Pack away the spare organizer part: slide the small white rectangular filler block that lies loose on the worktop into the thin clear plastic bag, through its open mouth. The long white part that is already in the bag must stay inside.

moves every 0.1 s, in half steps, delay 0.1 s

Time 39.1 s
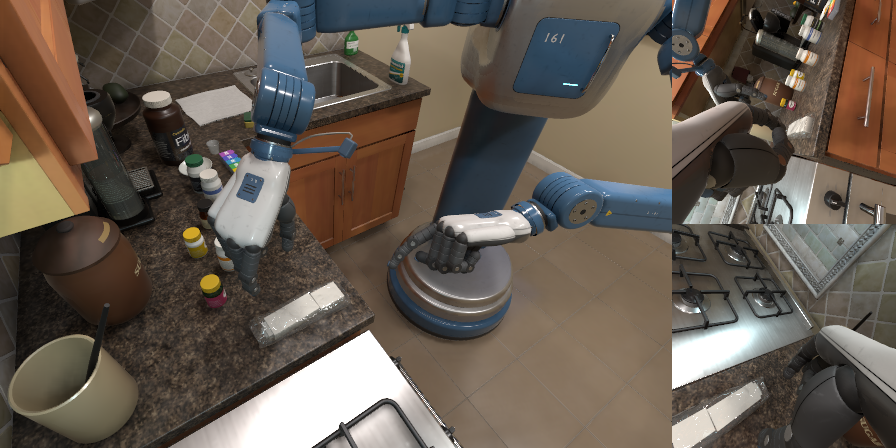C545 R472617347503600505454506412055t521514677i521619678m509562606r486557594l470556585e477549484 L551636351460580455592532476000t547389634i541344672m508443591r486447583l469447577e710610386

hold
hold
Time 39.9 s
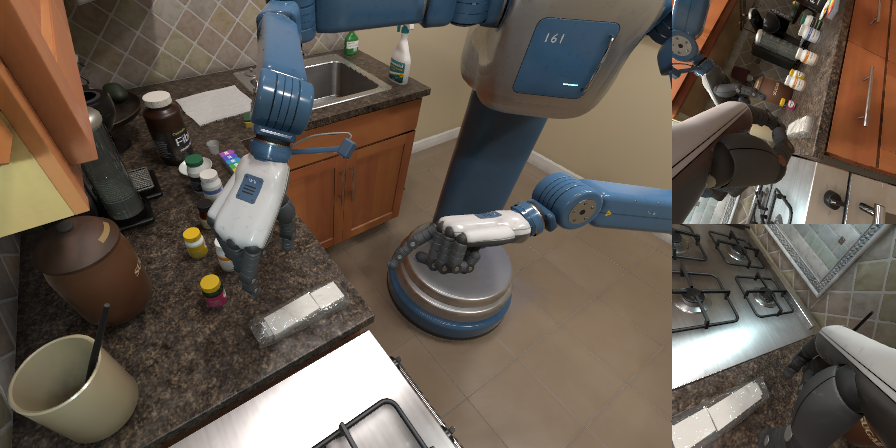C545 R472617347503600506454506411055t521514677i521619678m509562606r486557594l470556585e477549484 L551636351460580455592532476000t547389634i541344672m508443591r486447583l469447577e710610386

hold
hold
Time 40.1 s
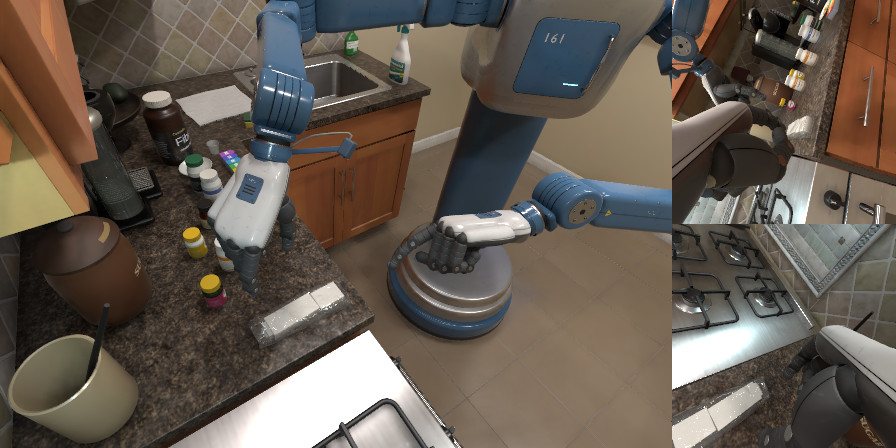C545 R472617348503600506454506411055t521514677i521619678m509562606r486557594l470556585e477549484 L551636351460580455592532476000t547389634i541344672m508443591r486447583l469447577e710610386

done
